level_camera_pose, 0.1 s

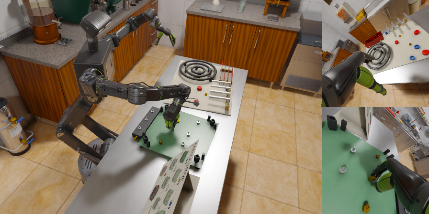R 93 999 982, 0 100 0, -63 0 -78, 6, tips 17 33 124, 23 58 126, 6 51 123, -10 43 56, -22 42 51. L 51 780 1568, 0 100 0, -100 0 3, 96, tips 15 12 123, 21 -106 124, 4 -106 125, -13 -107 122, -28 -104 102. Base. Camera 1948, 2 65 76, 100 -3 0
R523750496500600500437500422006t500500500i500500500m500500500r500500500l500500500 L513695642500600500400500503096t500500500i500500500m500500500r500500500l500500500 B500500500

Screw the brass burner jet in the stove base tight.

R523750496499600501432500427000t505516495i497482493m499498500l501499501
